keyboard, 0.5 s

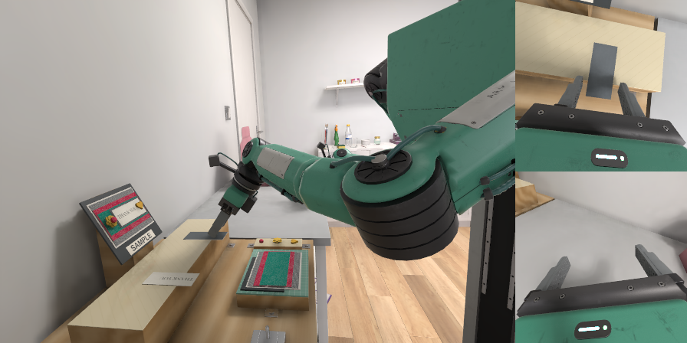R 124 249 1106, -96 28 -3, -14 -38 91, 110. L -117 257 664, -58 81 10, 18 0 98, 60. Base. Camera 354, -1 19 98, 100 7 0

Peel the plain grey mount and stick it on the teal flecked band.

L> f13 q1
